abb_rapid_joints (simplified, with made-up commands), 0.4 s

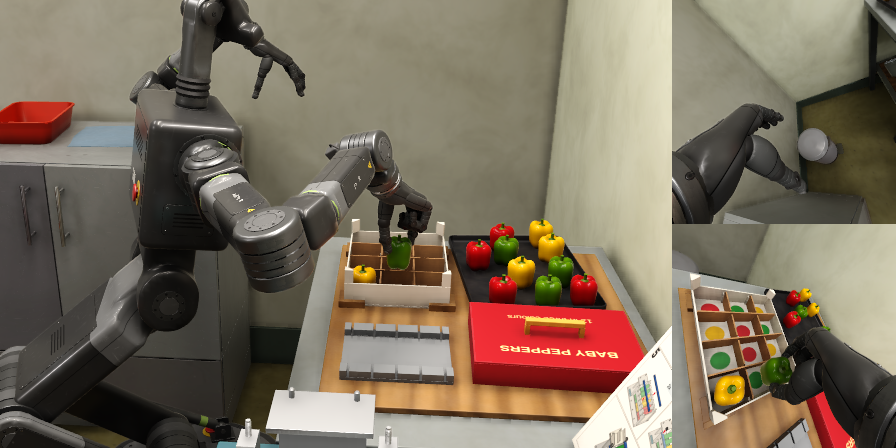R joints 112 89 -87 137 85 -67 28, 379 -280 926, 0 0 -100, 91 40 0, 26, tips 15 18 125, 15 75 126, 6 45 63, -10 43 56, -22 42 51. L joints -44 80 102 123 96 -99 24, 323 432 1051, 0 0 -100, -100 0 0, 96, tips 15 12 123, 21 -106 124, 4 -106 125, -13 -107 122, -28 -104 102. Torso joints 184. Base. Camera -146 -1572 1517, 28 89 -37, 96 -29 1
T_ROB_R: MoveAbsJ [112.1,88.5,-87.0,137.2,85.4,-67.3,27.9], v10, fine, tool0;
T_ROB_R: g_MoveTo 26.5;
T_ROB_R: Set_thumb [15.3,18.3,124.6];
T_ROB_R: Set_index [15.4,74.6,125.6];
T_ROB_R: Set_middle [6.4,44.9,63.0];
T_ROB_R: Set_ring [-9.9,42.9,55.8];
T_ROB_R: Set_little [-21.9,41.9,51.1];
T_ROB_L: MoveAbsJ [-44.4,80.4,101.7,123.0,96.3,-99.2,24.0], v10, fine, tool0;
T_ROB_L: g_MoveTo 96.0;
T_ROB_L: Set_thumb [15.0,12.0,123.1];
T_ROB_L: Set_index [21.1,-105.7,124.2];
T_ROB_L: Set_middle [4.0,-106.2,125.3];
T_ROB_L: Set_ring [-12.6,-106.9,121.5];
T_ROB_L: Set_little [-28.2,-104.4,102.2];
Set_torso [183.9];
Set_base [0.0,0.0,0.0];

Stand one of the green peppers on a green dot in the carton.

T_ROB_R: MoveAbsJ [111.0,89.2,-87.7,137.6,84.2,-66.0,27.6], v20, fine, tool0;
T_ROB_R: g_MoveTo 11.2;
T_ROB_R: Set_thumb [16.2,27.4,123.4];
T_ROB_R: Set_index [16.2,66.1,124.4];
T_ROB_R: Set_middle [6.4,45.0,63.1];
T_ROB_R: Set_ring [-10.0,43.2,55.6];
T_ROB_R: Set_little [-21.6,41.9,51.2];
